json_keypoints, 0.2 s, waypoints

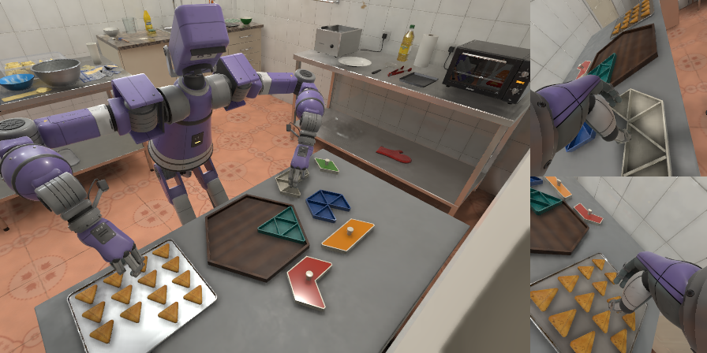R 435 -423 1007, 0 0 -100, 94 33 0, 34, tips 15 22 125, 23 71 125, 6 71 125, -10 40 66. L 395 212 921, 0 0 -100, -51 86 0, 61, tips 15 -9 124, 24 -85 125, 6 -85 125, -10 -40 66. Base. Camera 949 -449 1602, -58 53 -62, 66 75 2
{"right": {"points": [434.6, -422.9, 1127.4, 409.5, -431.7, 1007.3, 460.2, -413.9, 1007.5], "thumb": [14.7, 22.4, 124.6], "index": [23.3, 71.2, 125.3], "middle": [6.0, 71.0, 124.9], "ring": [-10.2, 40.3, 65.6]}, "left": {"points": [394.1, 211.7, 1040.9, 373.9, 246.9, 920.9, 415.4, 176.8, 920.9], "thumb": [14.8, -8.7, 124.2], "index": [23.8, -85.3, 125.1], "middle": [6.1, -85.0, 125.1], "ring": [-10.1, -40.1, 66.5]}, "base": [0.0, 0.0, 0.000]}

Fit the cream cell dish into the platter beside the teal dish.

{"right": {"points": [434.7, -422.6, 1127.4, 409.6, -431.4, 1007.3, 460.3, -413.6, 1007.4], "thumb": [14.8, 21.7, 124.5], "index": [23.3, 71.3, 125.3], "middle": [6.0, 71.1, 124.8], "ring": [-10.2, 40.3, 65.7]}, "left": {"points": [393.2, 211.9, 1035.9, 372.9, 247.2, 915.9, 414.4, 177.0, 915.9], "thumb": [14.9, -8.4, 124.2], "index": [23.8, -85.4, 125.1], "middle": [6.1, -85.2, 125.1], "ring": [-10.1, -40.1, 66.6]}, "base": [-0.1, 0.0, 0.000]}
